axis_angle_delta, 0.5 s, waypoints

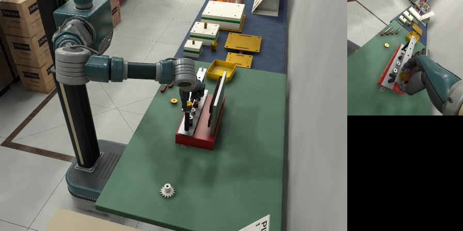R 540 -232 196, 0 -1 -100, 6 100 -1, 38, tips 15 20 124, 24 73 126, 6 73 125, -10 40 66, -21 39 59. Base. Camera 733 -1131 918, -20 74 -65, 96 27 1

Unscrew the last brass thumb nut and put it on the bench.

position: -0.1 0.4 0.2; rotation: 0.03 -0.03 -1.00 37.1; gripper: 3.8; thumb: 0.0 0.0 0.0; index: 0.0 -0.1 0.0; middle: 0.0 0.0 0.0; ring: 0.0 0.0 0.0; little: 0.0 0.0 0.0
base: 0.0 0.0 0.0
